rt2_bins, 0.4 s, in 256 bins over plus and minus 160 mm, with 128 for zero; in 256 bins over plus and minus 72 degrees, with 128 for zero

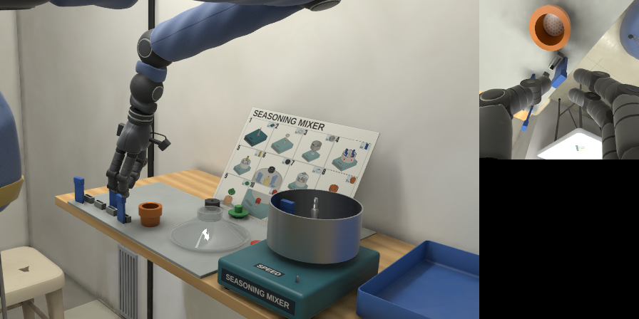R 688 75 115, 5 28 -96, -98 -17 -10, 26, tips 0 -22 176, 15 29 178, -15 24 178. Base. Camera -327 -744 523, 87 43 -25, 45 -89 5

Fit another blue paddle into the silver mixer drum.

0 128 127 105 128 128 128 211 128 128 128 128 128 128 128 128 128 128 128 128
